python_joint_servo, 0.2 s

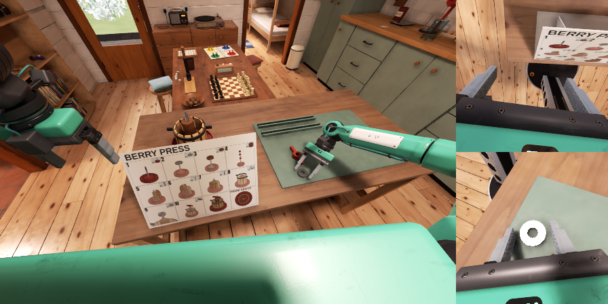R joints 73 67 -100 90 -54 82 -119, 452 -371 28, -46 54 -71, 75 66 1, 57. L joints 110 72 -80 137 -64 104 -110, 349 298 336, 0 0 -100, 1 -100 0, 110. Torso joints 633. Base. Camera 129 -6 617, 61 -5 -79, -8 -100 0
right.servo_j([1.271, 1.167, -1.740, 1.579, -0.941, 1.428, -2.082])
right.gripper.move(0.057)
left.servo_j([1.922, 1.259, -1.400, 2.395, -1.115, 1.819, -1.923])
left.gripper.move(0.110)
torso.move(0.633)
base.move(0.000, 0.000, 0.000)

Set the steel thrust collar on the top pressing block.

right.servo_j([1.270, 1.163, -1.742, 1.579, -0.948, 1.426, -2.074])
right.gripper.move(0.017)
